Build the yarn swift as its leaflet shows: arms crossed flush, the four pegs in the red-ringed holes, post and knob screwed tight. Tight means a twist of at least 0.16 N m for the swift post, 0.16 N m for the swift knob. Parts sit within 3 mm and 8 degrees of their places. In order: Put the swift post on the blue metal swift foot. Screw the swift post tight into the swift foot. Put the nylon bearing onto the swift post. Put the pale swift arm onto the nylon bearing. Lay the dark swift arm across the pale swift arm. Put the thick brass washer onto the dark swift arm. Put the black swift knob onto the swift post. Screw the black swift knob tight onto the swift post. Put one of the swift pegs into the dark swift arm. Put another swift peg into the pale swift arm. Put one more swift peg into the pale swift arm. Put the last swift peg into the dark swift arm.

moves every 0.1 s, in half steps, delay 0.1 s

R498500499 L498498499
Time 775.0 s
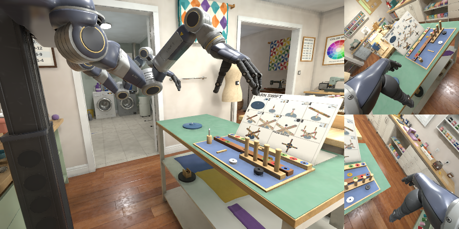C513 R543513373501600502579500439096t515488623i521606624m504606625r487607622l472604602e472506427 L492518486502600498400502498096t515512623i521394624m504394625r487393622l472396602e414519515

hold
Li501500500r500511501l500502501
Li502500500m501500500r500542494l502524507
Li502500500m502500500r502563467l506554496
Lr503551448l507561468
Ll505539455
Ll501511465
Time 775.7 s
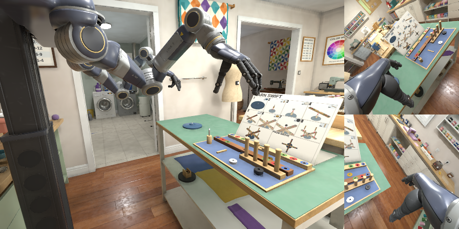C513 R543513373501600502579500439096t515488623i521606624m504606625r487607622l472604602e472506427 L492518486502600498400502498096t515512623i523394624m506394625r490460581l478459587e414519515

Ll500499484
Lr500499495l500499494
Ll501500497 B501500497
B504499488
L499500497r500500499 B509499477
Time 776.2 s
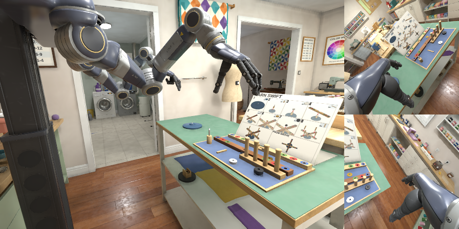C513 R543513372501600502579500439096t515488623i521606624m504606625r487607622l472604602e473506426 L492518486502600498400502499096t515512623i523394624m506394625r490459567l479461560e416519515

R502500497 B513498466
B517497455
B520496445
B523496438
B525495432
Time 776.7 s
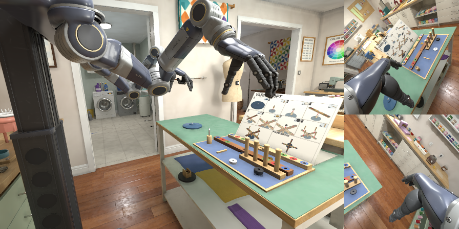C513 R545513351501600501568500427096t515488623i521606624m504606625r487607622l472604602e485506414 L513518471502600497401502515096t515512623i523394624m506394625r490460566l479461560e445519512

B526495426
B527494423
B528494422
B528494423
B527495425
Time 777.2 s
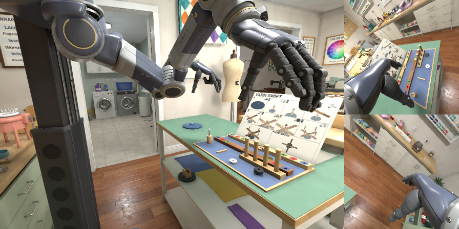C513 R538513314502600501545500411096t515488623i521606624m504606625r487607622l472604602e499506390 L541518438501600497409502542096t515512623i523394624m506394625r490460566l479461560e488519496

B526495429
B524495435
B521496443
B517497451
B514498461
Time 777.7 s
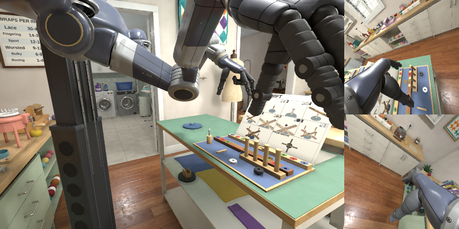C513 R524513284502600501521500402096t515488623i521606624m504606625r487607622l472604602e505506369 L558518404500600497423502563096t515512623i523394624m506394625r490460566l479461560e519519475

B510498472
B506499483
hold
hold
hold
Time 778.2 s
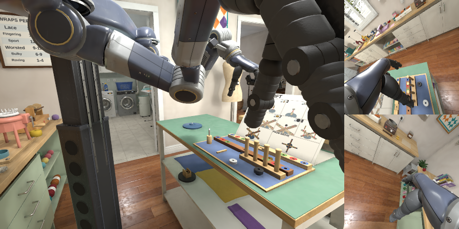C513 R518513276502600501514500401096t515488623i521606624m504606625r487607622l472604602e505506364 L561518392500600497428502569096t515512623i523394624m506394625r490460566l479461560e526519468

hold
hold
hold
hold
hold
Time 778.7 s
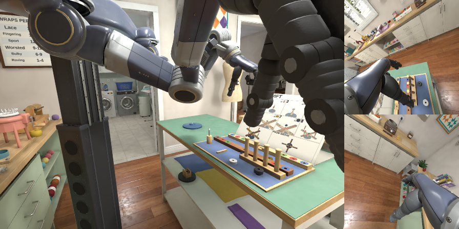C513 R519513276502600501514500401096t515488623i521606624m504606625r487607622l472604602e505506364 L561518393500600497427502569096t515512623i523394624m506394625r490460566l479461560e526519468

L496510530494482490500t500498501i500503501m500502500
L495524562489460480500t500490501i500513501m500510500
L492532583484448472500t500489501i500515501m500512500
L488536590485444470500t500486501i501511500m500512500
L485538595489446480500t500488500i501510500m500512500
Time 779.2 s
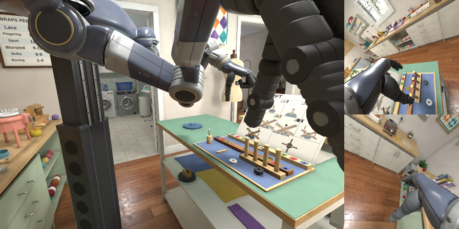C513 R518513276502600501514500401096t515488623i521606624m504606625r487607622l472604602e505506364 L561524406518598490412520543081t515502624i523408626m506404625r490460566l479461560e504536475

L480538599492454493500t500489500i500504500m500512500e373562492
L473544607498460508500t500495500i500504500m500505500e389544485
L468550616503464518500t500499500i500499500e405532473
L465552618505466524500t500493500i500504500m500502500r500500499l500500499e417524459
L462552619505466524500t500498500i500503500r500500499e430520446
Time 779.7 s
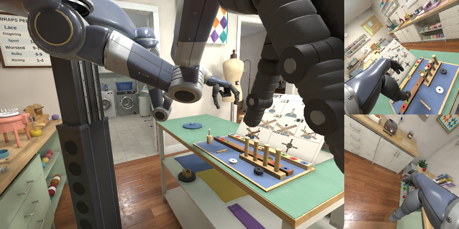C513 R518513276502600501514500401096t515488623i521606624m504606625r487607622l472604602e506506364 L554535435519598495402519505061t515491625i524414626m506415625r490460566l479461560e474549468

L461556616505466524500t500493500i500504500m500504500e443516435
L462562610505466524500t500502500i500501500m500501500r500500501e455510426
L474574582503476518500r500500501e461504388
L483584550501488510500l500500501e466494367
L489588524501496505500t500501500e467486384
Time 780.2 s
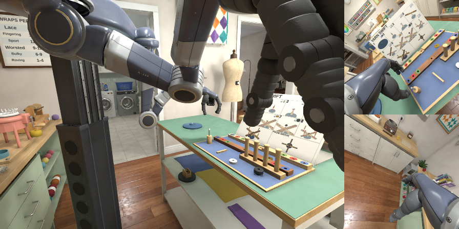C513 R518512276502600500514500401096t515488623i521606624m504606625r487607622l472604602e505506364 L546552462502600499403502477055t515488625i524418626m506418625r490460566l479461559e461551441

L493580508
L495550501
L497520501
hold
hold
